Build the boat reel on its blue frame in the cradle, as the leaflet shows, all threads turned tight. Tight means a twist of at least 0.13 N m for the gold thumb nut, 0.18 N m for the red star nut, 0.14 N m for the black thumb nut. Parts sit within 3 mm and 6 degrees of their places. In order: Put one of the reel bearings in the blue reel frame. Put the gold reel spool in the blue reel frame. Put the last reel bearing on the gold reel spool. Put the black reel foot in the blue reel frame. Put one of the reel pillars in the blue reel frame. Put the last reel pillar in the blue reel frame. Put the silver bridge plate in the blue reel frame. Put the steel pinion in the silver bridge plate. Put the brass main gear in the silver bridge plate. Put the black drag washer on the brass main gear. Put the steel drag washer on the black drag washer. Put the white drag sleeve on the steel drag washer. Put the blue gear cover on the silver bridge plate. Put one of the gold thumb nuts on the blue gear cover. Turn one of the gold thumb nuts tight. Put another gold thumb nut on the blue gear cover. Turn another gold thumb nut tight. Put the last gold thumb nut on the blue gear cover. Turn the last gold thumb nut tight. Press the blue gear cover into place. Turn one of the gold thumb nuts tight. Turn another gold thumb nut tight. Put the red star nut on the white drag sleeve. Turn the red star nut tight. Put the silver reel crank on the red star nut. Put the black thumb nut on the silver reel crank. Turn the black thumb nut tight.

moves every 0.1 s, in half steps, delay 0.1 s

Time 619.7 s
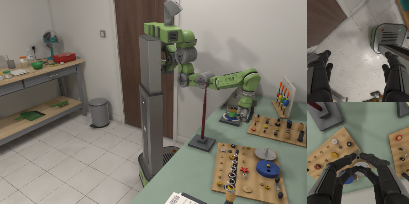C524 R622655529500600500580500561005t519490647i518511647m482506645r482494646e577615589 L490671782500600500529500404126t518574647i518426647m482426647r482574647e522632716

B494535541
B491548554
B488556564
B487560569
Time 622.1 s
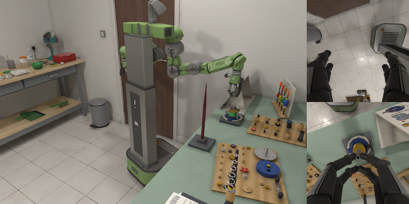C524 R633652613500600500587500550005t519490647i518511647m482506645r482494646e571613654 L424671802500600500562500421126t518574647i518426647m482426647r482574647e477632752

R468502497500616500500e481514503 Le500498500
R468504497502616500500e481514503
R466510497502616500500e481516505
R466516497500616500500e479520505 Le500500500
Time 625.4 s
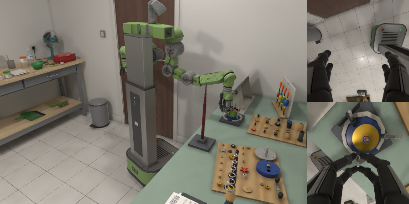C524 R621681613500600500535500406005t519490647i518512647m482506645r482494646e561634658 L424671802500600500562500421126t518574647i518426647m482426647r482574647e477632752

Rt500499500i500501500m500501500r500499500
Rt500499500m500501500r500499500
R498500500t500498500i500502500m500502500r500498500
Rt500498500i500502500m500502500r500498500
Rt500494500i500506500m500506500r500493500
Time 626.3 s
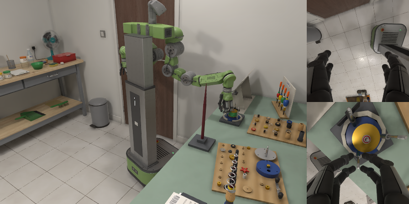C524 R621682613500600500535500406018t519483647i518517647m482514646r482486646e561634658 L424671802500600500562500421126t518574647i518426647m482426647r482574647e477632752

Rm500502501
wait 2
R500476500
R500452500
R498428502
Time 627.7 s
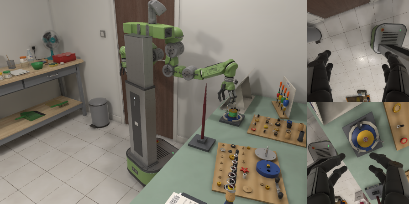C524 R622663613500600500557500418064t519459646i518539647m482539647r482461647e563623656 L424671802500600500562500421126t518574647i518426647m482426647r482574647e477632752

R504496503500454500500t500482500i500519499m500519499r500481499
R504496503500454500500i500514500
R506494501500454500500m500508500r500492500
R506496501500452500500i500503500
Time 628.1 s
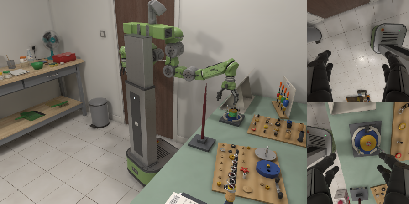C524 R624662613500600500583500444110t519437647i518563647m482562646r482438646e565625655 L424671802500600500562500421126t518574647i518426647m482426647r482574647e477632752

R504496501500452500500
R504494501500454500500e504494499
R504496501500454500500
R504496501500454500500e502488498 Le500502500
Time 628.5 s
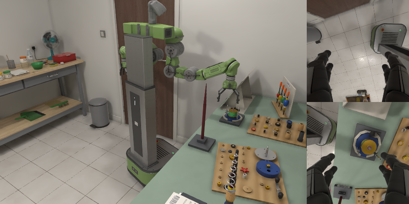C524 R625661613500600500596500472112t519436647i518564647m482564647r482436647e566625655 L424671802500600500562500421126t518574647i518426647m482426647r482574647e477632752

R504496501500454500500
R506494501500454500500
R506496501500454500500
R504494501500454500500
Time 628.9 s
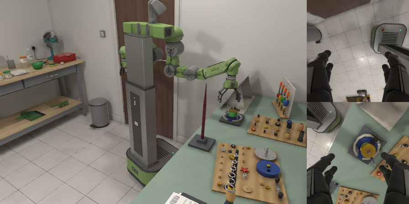C524 R626660613500600500600500505112t519436647i518564647m482564647r482436647e567624655 L424671802500600500562500421126t518574647i518426647m482426647r482574647e477633752

R504494501500454500500
R504494501500454500500
R504494501500452500500
R504496503500452500500
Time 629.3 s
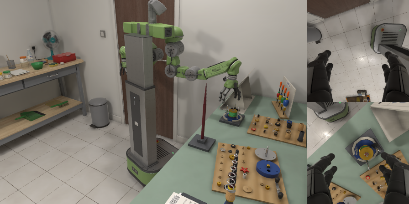C524 R627660613499600500592501538112t519436647i518564647m482564647r482436647e569624654 L424671802500600500562500421126t518574647i518426647m482426647r482574647e477633752

R504496503500454500500
R504496501500458500500
R504500501500460500500
R502510500500470500500
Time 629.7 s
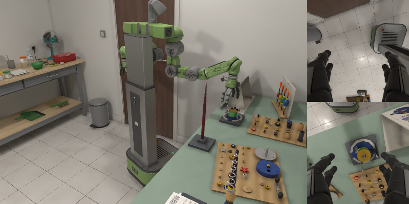C524 R629659613499600500575501567112t519436647i518564647m482564647r482436647e570624654 L424671802500600500562500421126t518574647i518426647m482426647r482574647e477633752

R500516502500482498500
R500510502500492498500
hold
hold
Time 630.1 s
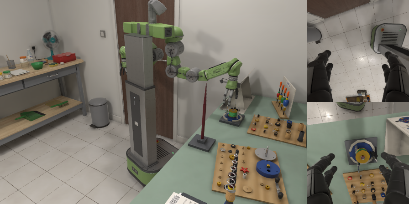C524 R629661613500600500563500577112t519436647i518564647m482564647r482436647e570627653 L424671802500600500562500421126t518574647i518426647m482426647r482574647e477633752

hold
R498500500 B500497498
B500490493
B499478485
B498466477
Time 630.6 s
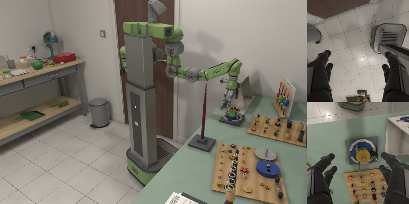C524 R629661611500600500564500577112t519436647i518564647m482564647r482436647e571627652 L425671802500600500561500421126t518574647i518426647m482426647r482574647e478633751

B498456470
B498449465
B497444461
B496442460
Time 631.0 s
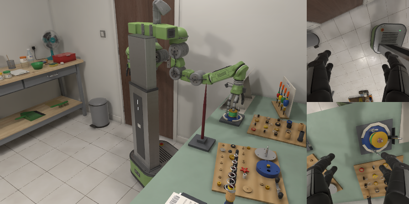C524 R631662581500600500571500570112t519436647i518564647m482564647r482436647e577627624 L446671791500600500553500415126t518574647i518426647m482426647r482574647e496632733

B496443460
B497446463
B498452466
B498460472
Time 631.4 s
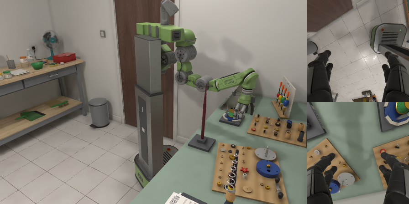C524 R630662546500600500578500562112t519436647i518564647m482564647r482436647e580627596 L469671775500600500543500410126t518574647i518426647m482426647r482574647e512633713

B498470479
B499481487
hold
hold
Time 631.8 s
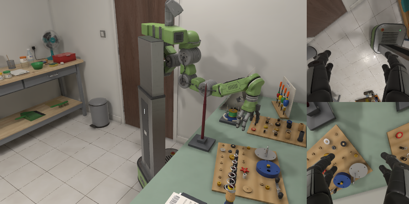C524 R627662529500600500582500558112t519436647i518564647m482564647r482436647e580627585 L480671766500600500538500408126t518574647i518426647m482426647r482574647e517633705

hold
hold
hold
hold
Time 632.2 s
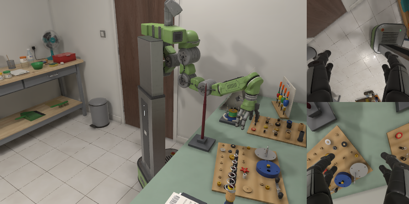C524 R627661531500600500582500558112t519436647i518564647m482564647r482436647e581627585 L479671768500600500538500408126t518574647i518426647m482426647r482574647e517633706

hold
hold
hold
R500498502
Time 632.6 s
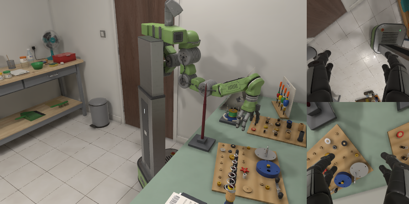C524 R627662530500600500582500558112t519436647i518564647m482564647r482436647e581627585 L480671767500600500538500408126t518574647i518426647m482426647r482574647e518633705

R509502489500506500500
R521510471500514500500e517494476
R540530443500524500500e533486458
R559552421500534500500
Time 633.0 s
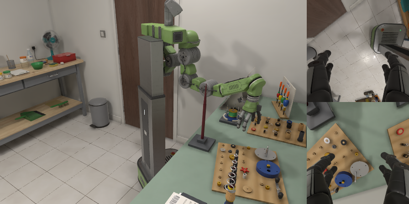C524 R630663526500600500585500552112t519436647i518564647m482564647r482436647e585625580 L479671767500600500538500408126t518574647i518426647m482426647r482574647e518633705

R568572408498540498500
R566582410496538498500
R550582430496530498500
R531570456496520496500
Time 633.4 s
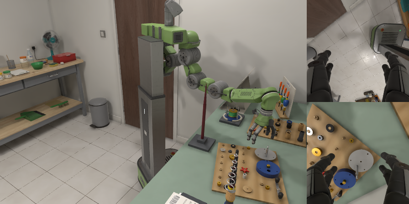C524 R642677510499600502595501531112t519436647i518564647m482564647r482436647e594624568 L480671767500600500538500408126t518574647i518426647m482426647r482574647e518633705

R512542480496510496500
R501514494
hold
hold
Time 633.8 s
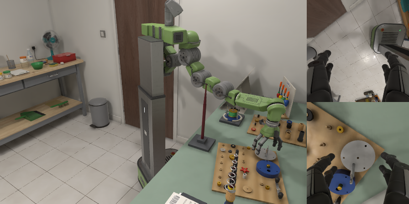C524 R647686504499600500598500522112t519436647i518564647m482564647r482436647e598622564 L480671767500600500538500408126t518574647i518426647m482426647r482574647e517633706

R500510500e500492500
R500520500
R500530500
R498534502
